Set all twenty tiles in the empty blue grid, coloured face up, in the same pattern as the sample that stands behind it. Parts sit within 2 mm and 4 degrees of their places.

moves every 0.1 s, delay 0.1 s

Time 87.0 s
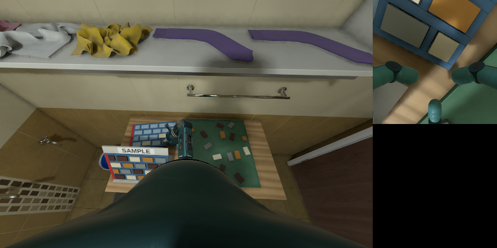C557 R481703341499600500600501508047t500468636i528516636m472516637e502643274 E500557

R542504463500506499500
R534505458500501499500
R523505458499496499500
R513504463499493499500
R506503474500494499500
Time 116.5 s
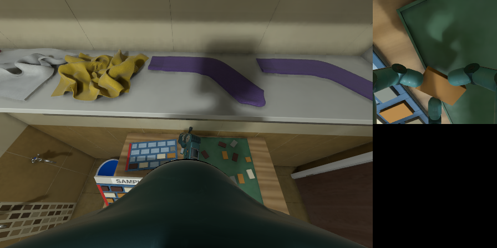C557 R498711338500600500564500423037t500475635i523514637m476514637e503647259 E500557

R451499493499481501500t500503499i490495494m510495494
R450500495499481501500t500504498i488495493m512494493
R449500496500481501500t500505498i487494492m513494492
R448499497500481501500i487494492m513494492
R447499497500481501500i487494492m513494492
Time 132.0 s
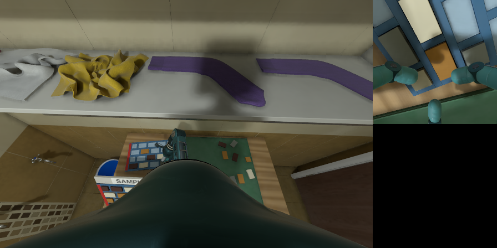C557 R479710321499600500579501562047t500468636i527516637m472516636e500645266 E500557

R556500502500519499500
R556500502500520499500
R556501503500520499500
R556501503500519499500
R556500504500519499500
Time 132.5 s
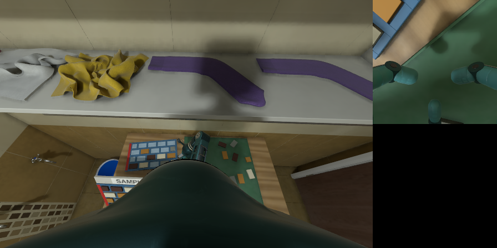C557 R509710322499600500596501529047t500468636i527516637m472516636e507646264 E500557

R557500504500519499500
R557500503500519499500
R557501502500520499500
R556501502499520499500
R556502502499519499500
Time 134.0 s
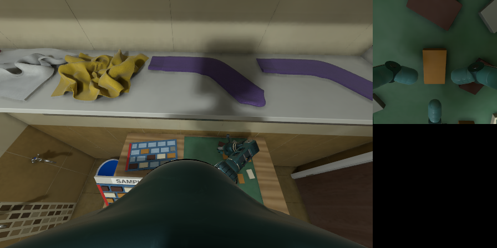C557 R571713324500600500590500457047t500468636i527516637m472516636e539633277 E500557

R499516501
R500516501
R500513500
R500508500
R499506500
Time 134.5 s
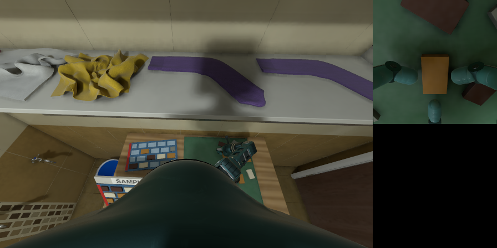C557 R571719324500600499590500457047t500468636i527516637m472516636e542630280 E500557

R500503500
hold
hold
R500500500t500502500i497498500m502499500
Rt500505500i495497500m504498500
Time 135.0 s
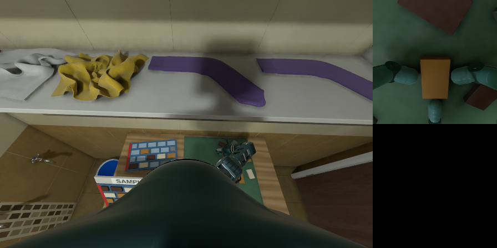C557 R571721324500600500590500457047t500468636i527516637m472516636e543629281 E500557

hold
Rt500504500i495497499m504498500
Rt500500501i500500499m504498500
Rt500501499i497499498m502499499
Rt500505498i493496496m505497497
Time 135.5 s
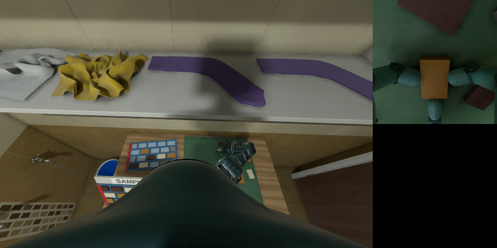C557 R571720324500600500590500457039t500472637i524514637m476514637e543629281 E500557

Rt500506497i491495496m507496496
hold
Rt500507497
Rt500507496i491494495
Ri491494495
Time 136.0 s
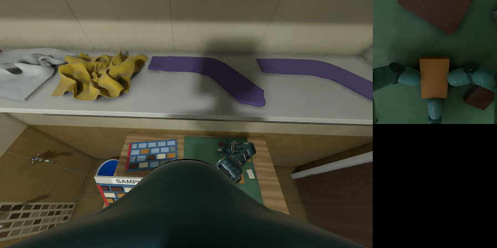C557 R571720324500600500590500457037t500472637i523513637m478513636e543629281 E500557

Ri491494495
Ri490494495
R500496500t500508496i490493494m507496496
R499491500i490493494
R494486500500499500500i490493494
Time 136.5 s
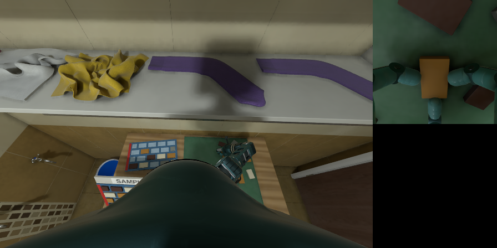C557 R571720324500600500590500457037t500472637i523513637m478513635e542630280 E500557

R487483500500496500500t500508495i490493494
R475483499500491500500i489492493
R463485498500487500500t500509495i488492493
R452490497500483500500i489491493m506496497
R446494497500481500500i489491493
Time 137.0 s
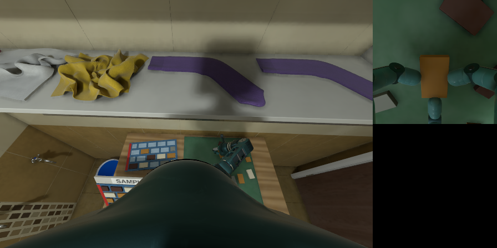C557 R561712324500600500595500468036t500472637i523513637m479512635e531638274 E500557

R444498497500481500500i489491493
R444500497500481500500i489491492
R444500496500480500500t500510494i489491492
R444500496500480500500i489491492
R445500496500481500500i489491492
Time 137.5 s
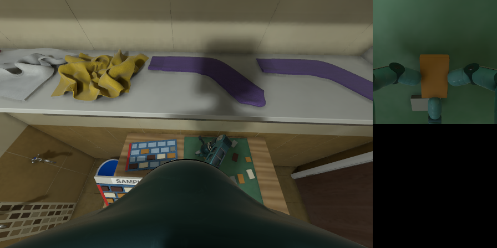C557 R532710322502600500600498503036t500472637i523513637m479512635e514644266 E500557

R446500496500481500500i489490492
R447500495500480500500i489490492
R448500494499480500500i489490492
R449500494499481501500i489490493m506496498
R450500494500481501500i489490493m506496498
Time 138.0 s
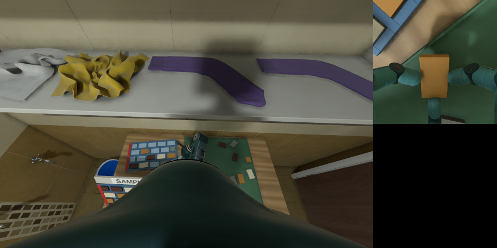C557 R503710319503600501592497539036t500472637i523513637m479512635e505646261 E500557

R450500494500481500500i489490493m505496498
R450500493500480500500i489490492
R451501493499480501500i489490492
R451502493499481501500i489489492
R450504493499481500500i489489492
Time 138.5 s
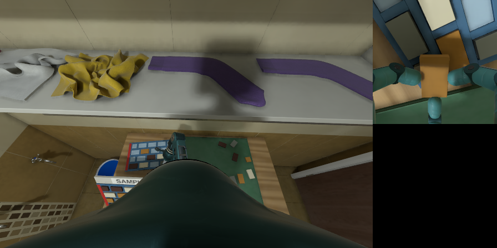C557 R477711315504600501572497569036t500472637i523513637m479512635e499646262 E500557

R451505493500481500500i489489492
R456505494500483500500i489489492m505497498
R463505495499486501500i489489492
R474504496499490501500i489489492
R484503498499493501500i489489492
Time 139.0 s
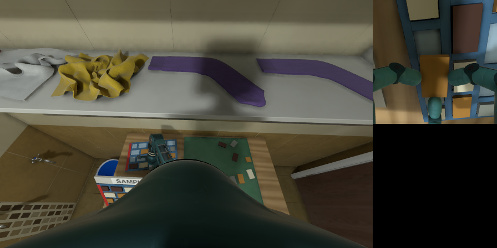C557 R453713311505600502547496588036t500472637i523513637m479512636e490644269 E500557

R493501499i489489492m504497498
R498500500i489489492m504497498
Ri489489492m504497498
Ri489488492
Rt500510493i489488491m504497498
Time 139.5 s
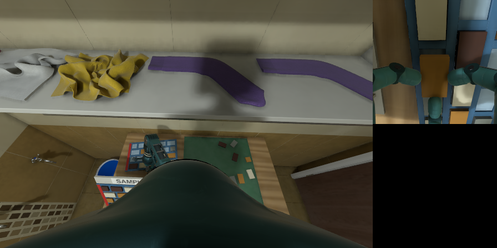C557 R448714310504600501541498591036t500472637i523513637m479512636e487643271 E500557

R501504499501499500500i489488491m504497498
R501507498t500510494i490488492m504497498
R501508498i490488492m503497498
R500508499i489488491
R500507500i489488492
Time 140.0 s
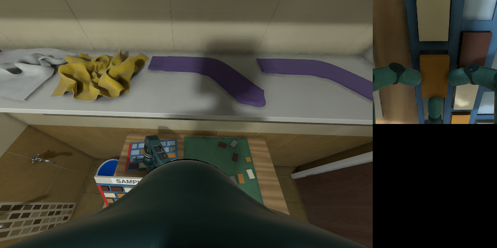C557 R449716310504600502541497591036t500472636i523513637m479512636e488643270 E500557

R500505500i490488492
R500503500i490488492m503498499
R500502500i490488492m503498499
R500501500i490488492
Ri490488492
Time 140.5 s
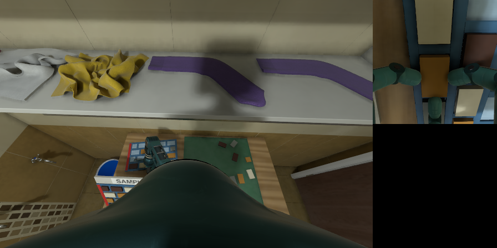C557 R449719310504600502541497591036t500472636i523513637m479512636e487643271 E500557

Ri490488491
Ri490488491
Rt500507496i491492494m502498499
Rt500503499i497497499m501499500
Rt500499500i501500500m499500500
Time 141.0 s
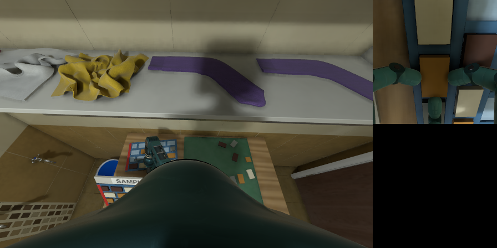C557 R449719310504600502541497591036t500472636i523513637m479512636e487643271 E500557

R500500500i501501500m499501500
Rt500497500i502501500m498501500
Rt500499500i502501500m497502500
hold
hold
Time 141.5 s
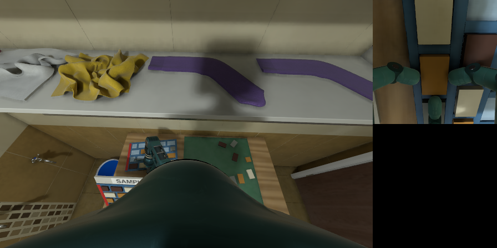C557 R449719310504600502541497591040t500470636i524514637m477513636e487643271 E500557

R500499500i501501500
R500496500
R501491500t500498500i502501500m498501500
R504486500500502499500i502501500m497502500
R508484501500504500500
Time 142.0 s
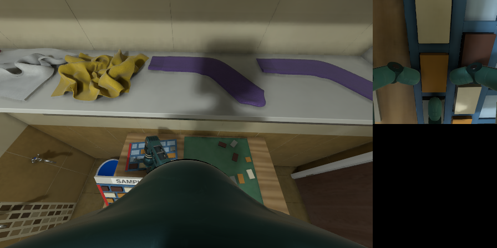C557 R449718310504600502541497591042t500470636i526515637m475514636e488643270 E500557

R514485503500509500500
R521488506501513500500
R527493507501516500500
R531497508501519501500
R532500508500520501500
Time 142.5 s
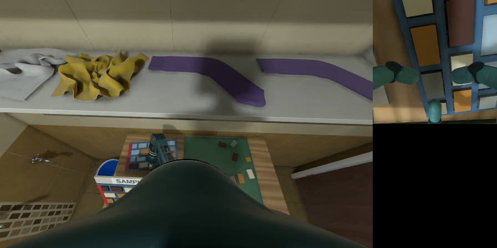C557 R457710312504600502557496582047t500468636i527516637m472516636e493645266 E500557

R532500508500520500500
R532500509501519500500
R532500508501519500500
R532500508501520500500
R533500508501520500500
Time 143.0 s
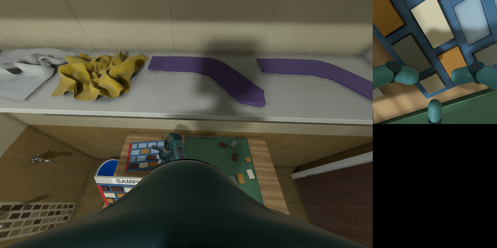C557 R474710317503600501582497557047t500468636i527516637m472516636e499646261 E500557

R533500509501519500500
R532500509501519500500
R532500508500520500500
R532500508500520500500
R532500509501519500500
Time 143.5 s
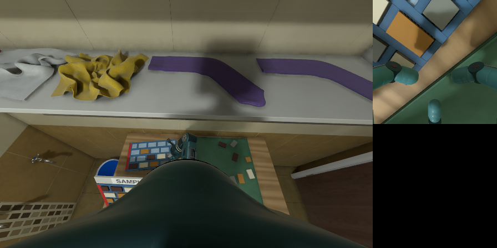C557 R492710321502600501597498523047t500468636i527516637m472516636e503647259 E500557

R532500508501519500500
R532500508501519500500
R532500508500520500500
R532499509500520500500
R532499509500519499500
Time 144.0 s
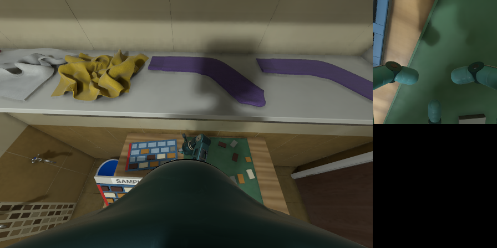C557 R509710326501600501599499487047t500468636i527516637m472516636e506646260 E500557

R531500508500519499500
R531500508501520500500
R531500508501520500500
R531500508500519500500
R532500509500519500500
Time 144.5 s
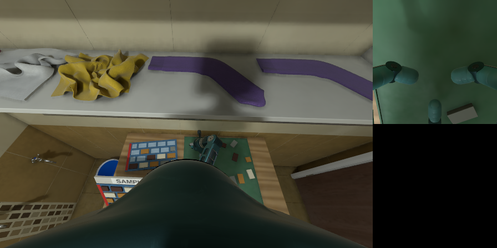C557 R526710330501600501588499452047t500468636i527516637m472516636e510646263 E500557

R532500509501520500500
R531500509500520500500
R531499509500519500500
R532499509500519500500
R532500509500519499500
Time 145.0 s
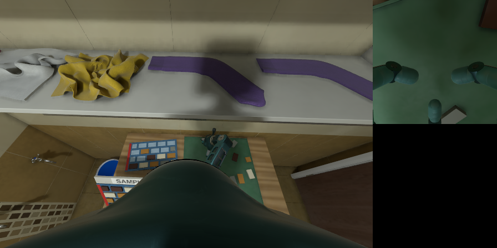C557 R542710335500600500565500424047t500468636i527516637m472516636e516644268 E500557

R532500509501519499500
R532501509501520500500
R532503510500520500500
R532503510500519500500
R529503509500517500500
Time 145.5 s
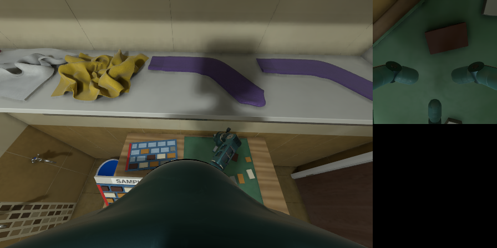C557 R560711340500600500534500406047t500468636i527516637m472516636e524640274 E500557

R524503508500514499500
R517503506500510499500
R510502503500506499500
R504501501501503500500
R501500500
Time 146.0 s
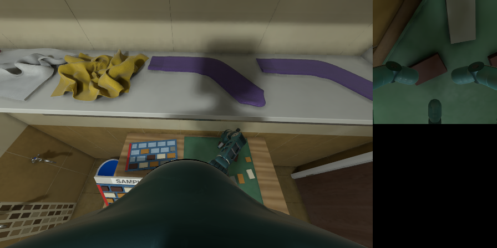C557 R571712344500600500511499401047t500468636i527516637m472516636e530636279 E500557

hold
hold
R501508505499501500500
R501516508
R501517507
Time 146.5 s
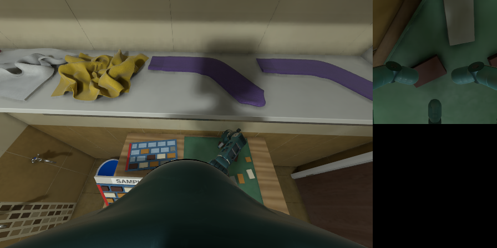C557 R571714345500600500510500401047t500468636i527516637m472516636e531635281 E500557

R500513502
R500509500
R499506499
hold
R500501500
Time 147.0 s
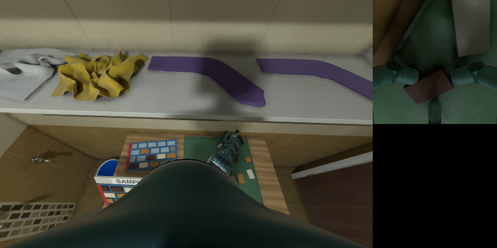C557 R571720346500600500510500400047t500468636i527516637m472516636e535632285 E500557

hold
Rt500502500i497498499m502499500
Rt500504500i495497499m504498500
Ri495497500
Rt500505500i496498500m504498500
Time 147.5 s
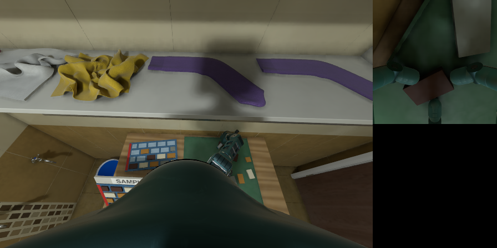C557 R571721346500600500510500400043t500470636i525515636m474515636e535631285 E500557

Rt500504500i497498500m504498500
Rt500501499i498499499m502499499
Rt500503498i495497497m506497497
Rt500506496i491495494m509495494
Rt500507496i491495494m510494494
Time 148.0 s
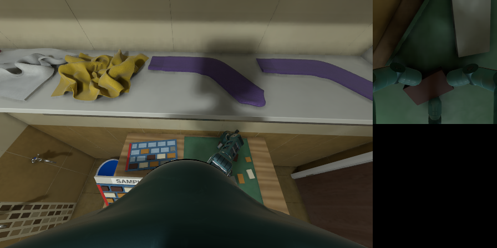C557 R571720346500600500510500400037t500472636i522513636m476514637e535632285 E500557

Ri492495495
Rt500508496
Rm511494494
Rm511493493
R500499500t500508495m511493493
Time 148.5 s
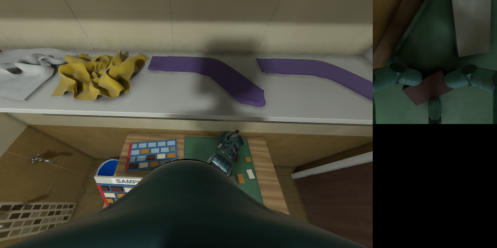C557 R571720346500600500510500400036t500473636i520512635m476514636e535632285 E500557

R500496501m511493493
R499491501i493496497m511493493
R494486499
R486483498500499499500
R474483496500497499500t500509495m511492493
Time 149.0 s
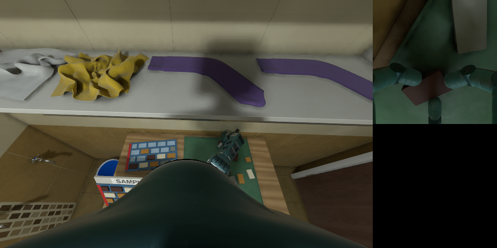C557 R570717346500600500510500400035t500472636i519511635m476514636e532634282 E500557

R462486495500496500500i495497498m511492493
R452491494499495500500m511492493
R446495494499494500500m511492493
R444498494499493500500i496497497m511492493
R444499495500493500500t500508495m510492493
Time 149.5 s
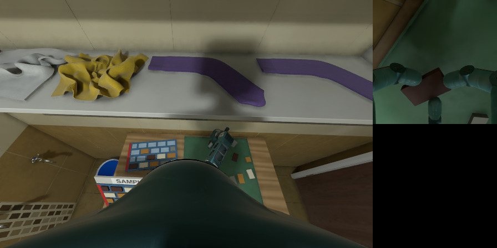C557 R550711344501600499518499402034t500473636i518511635m476514636e517643271 E500557

R444500495500493500500i496498498m510491493
R444501495500493500500m510491493
R444501496499493500500m510491493
R444500496499492500500m510491493
R444500497500492500500t500506496i501500500m507493495
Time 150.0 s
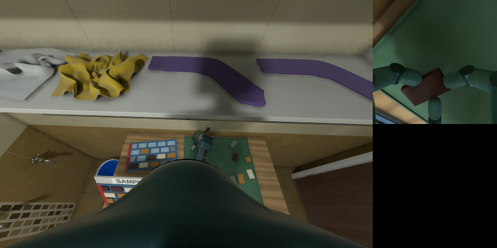C557 R520711341503600499530498405034t500473636i518511635m476514636e506646261 E500557

R444501496500492500500m507493495
R443501496500491500500t500507496i499500500m508492494
R443503497499491500500i495497496m509492494
R444504497499491501500t500509495i493496495m510491493
R445505497500490501500t500508495i495497496m510491493
